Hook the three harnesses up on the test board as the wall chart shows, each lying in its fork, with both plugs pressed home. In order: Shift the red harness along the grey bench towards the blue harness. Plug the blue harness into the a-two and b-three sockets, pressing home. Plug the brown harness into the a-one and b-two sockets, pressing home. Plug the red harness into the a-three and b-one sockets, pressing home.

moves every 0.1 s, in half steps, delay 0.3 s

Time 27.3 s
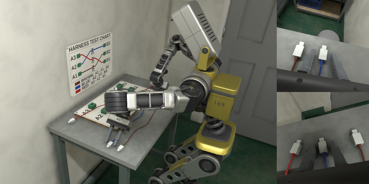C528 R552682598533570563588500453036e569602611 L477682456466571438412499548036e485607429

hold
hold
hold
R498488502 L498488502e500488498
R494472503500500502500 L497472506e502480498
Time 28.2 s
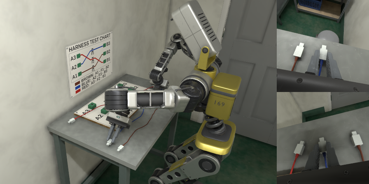C528 R551678599532571563588501453017e570599611 L476678457466571438412499547017e485605429

R447424535505502509500e515456492 L448424539505500509500
R434438539505502509500e503472490 L433440543505500509500
R421456544505500507500e486486486 L420456550505502509500
R413470546505500507500e474494482 L412470552505502509500
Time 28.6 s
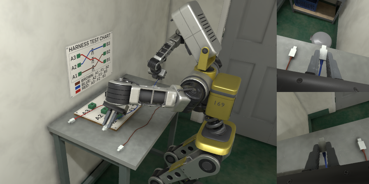C528 R544660603528570565588508453017e576590611 L470660464461571441412492548017e487597428

R407482548505500507500e463504479 L408482554503502508500
R405488547505498507500e457512476 L406490554503502506500
R403492547503498506500e452516471 L403490555503502506500
R405492547503500506500e448520467 L404492553503502506500
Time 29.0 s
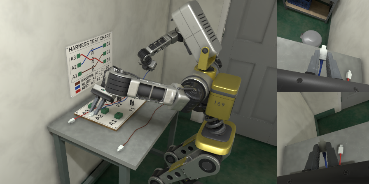C528 R527651613526570567587514452017e573586608 L452651475457570443413486547017e486592436

R413494542503500506500e450524465 L414494549503502506500
R426496536503498505500e456528468 L428494540
R448498525e467520473 L448496529501502504500
R468500516502498502500 L467498518
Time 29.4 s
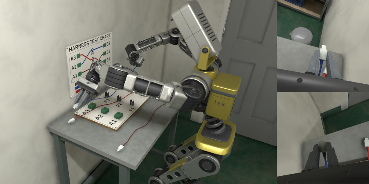C528 R506648624523569568586518452017e562589602 L431649487455570444414481547017e484593451

R483500508 L485500508
hold
L500502500
hold
